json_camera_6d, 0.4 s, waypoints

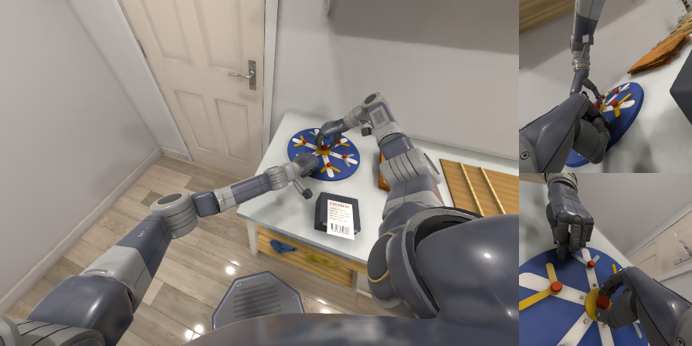R 290 -117 772, 0 60 80, -98 -16 12, 22, tips 15 26 125, 24 63 126, 7 64 126, -10 40 66, -22 39 59. L 220 -13 717, 42 23 88, -64 76 11, 0, tips 21 -44 80, 17 -51 125, 6 -43 74, -10 -40 66, -22 -38 60. Base. Head -12 53. Camera 585, 0 -60 -80
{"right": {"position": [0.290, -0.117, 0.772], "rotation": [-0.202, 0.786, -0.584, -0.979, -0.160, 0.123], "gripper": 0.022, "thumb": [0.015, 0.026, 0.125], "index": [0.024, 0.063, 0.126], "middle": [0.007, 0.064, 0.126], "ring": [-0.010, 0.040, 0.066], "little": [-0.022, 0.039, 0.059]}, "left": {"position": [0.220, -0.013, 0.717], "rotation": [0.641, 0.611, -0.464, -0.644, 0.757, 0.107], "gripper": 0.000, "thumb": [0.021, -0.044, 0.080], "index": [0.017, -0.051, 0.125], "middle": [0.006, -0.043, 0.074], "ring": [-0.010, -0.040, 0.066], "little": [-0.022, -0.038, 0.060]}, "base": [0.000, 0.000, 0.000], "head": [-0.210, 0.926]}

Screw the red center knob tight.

{"right": {"position": [0.291, -0.117, 0.774], "rotation": [-0.377, 0.742, -0.554, -0.926, -0.300, 0.229], "gripper": 0.004, "thumb": [0.016, 0.042, 0.120], "index": [0.023, 0.056, 0.123], "middle": [0.006, 0.058, 0.123], "ring": [-0.010, 0.040, 0.062], "little": [-0.020, 0.039, 0.055]}, "left": {"position": [0.220, -0.008, 0.726], "rotation": [0.646, 0.613, -0.454, -0.649, 0.755, 0.095], "gripper": 0.000, "thumb": [0.021, -0.044, 0.080], "index": [0.016, -0.057, 0.126], "middle": [0.006, -0.043, 0.074], "ring": [-0.010, -0.041, 0.066], "little": [-0.022, -0.038, 0.060]}, "base": [0.000, 0.000, 0.000], "head": [-0.209, 0.926]}
